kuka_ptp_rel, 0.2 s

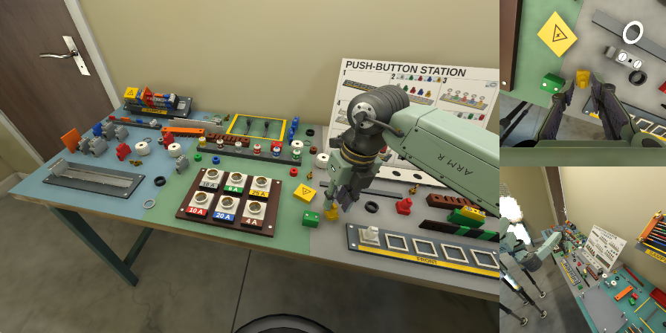R joints 70 106 -77 122 -70 93 21, 613 -38 56, 0 0 -100, 55 -84 0, 30. Torso joints 569. Base. Camera 232 31 483, 67 27 -69, 38 -93 0

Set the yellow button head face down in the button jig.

PTP_REL {A1 0.08, A2 -0.63, A3 -1.22, A4 0.61, A5 -1.11, A6 -0.81, A7 0.15}
GRIP(13.9)
